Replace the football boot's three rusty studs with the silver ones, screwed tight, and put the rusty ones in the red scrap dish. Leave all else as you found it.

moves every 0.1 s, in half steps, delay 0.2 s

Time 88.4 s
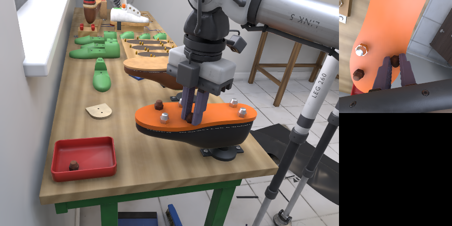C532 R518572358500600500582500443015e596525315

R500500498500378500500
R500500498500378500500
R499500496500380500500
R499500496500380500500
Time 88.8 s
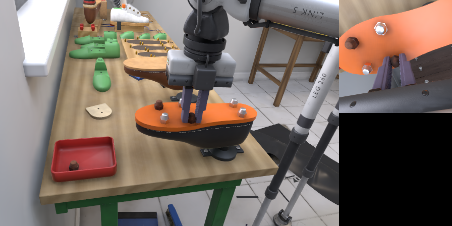C532 R518572358500600500597500523015e597519316

R502500498498378500500e502492502
R502500498498378500500
R502500498500378500500e500504498
R502500498500378500500e500506498
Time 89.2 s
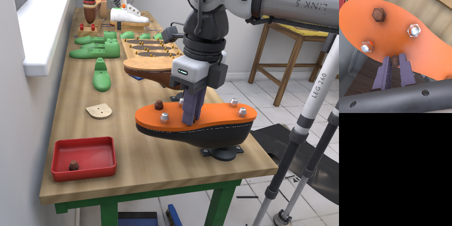C532 R518572358500600500548500588015e598514317

R502500498500378500500
R502500498500380500500e500502500
R502500498498380500500e500500500
R502500498498378500500e500496502
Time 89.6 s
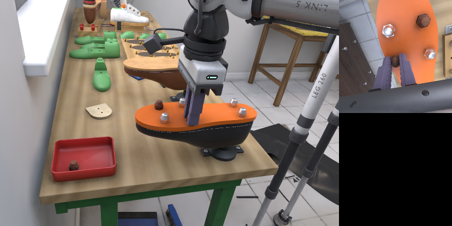C532 R518572358500600501467499595015e598514317

R502500498500378500500e500500500
R500500498500378500500
R500500498500380500500e498502500
R500500498498380500500e498502500
